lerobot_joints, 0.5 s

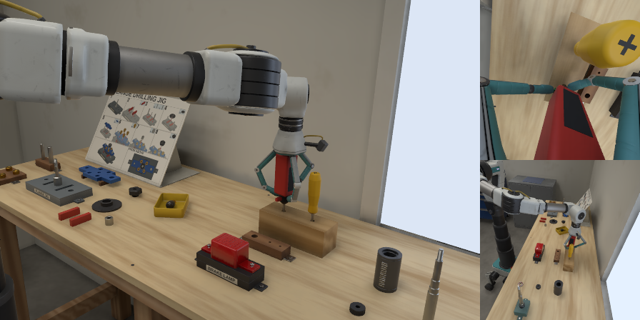R joints 83 18 -98 66 87 -78 -132, 702 -96 85, 0 0 -100, -100 -2 0, 31, tips 0 -19 166, 21 10 168, -20 10 168. Torso joints 477. Base. Camera -68 -851 567, 60 74 -32, 78 -62 2
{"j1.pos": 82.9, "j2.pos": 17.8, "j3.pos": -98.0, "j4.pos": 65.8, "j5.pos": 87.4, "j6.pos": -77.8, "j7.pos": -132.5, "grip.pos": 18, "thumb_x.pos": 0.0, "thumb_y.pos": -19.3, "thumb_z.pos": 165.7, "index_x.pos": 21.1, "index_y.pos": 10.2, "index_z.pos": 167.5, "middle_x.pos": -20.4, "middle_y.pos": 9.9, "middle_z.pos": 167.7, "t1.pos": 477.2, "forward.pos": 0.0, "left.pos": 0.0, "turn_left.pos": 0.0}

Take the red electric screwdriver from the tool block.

{"j1.pos": 82.9, "j2.pos": 17.7, "j3.pos": -98.0, "j4.pos": 65.7, "j5.pos": 87.5, "j6.pos": -77.8, "j7.pos": -132.5, "grip.pos": 35, "thumb_x.pos": 0.0, "thumb_y.pos": -36.3, "thumb_z.pos": 184.7, "index_x.pos": 32.8, "index_y.pos": 18.9, "index_z.pos": 184.7, "middle_x.pos": -32.2, "middle_y.pos": 18.2, "middle_z.pos": 184.9, "t1.pos": 477.2, "forward.pos": 0.0, "left.pos": -0.1, "turn_left.pos": 0.0}
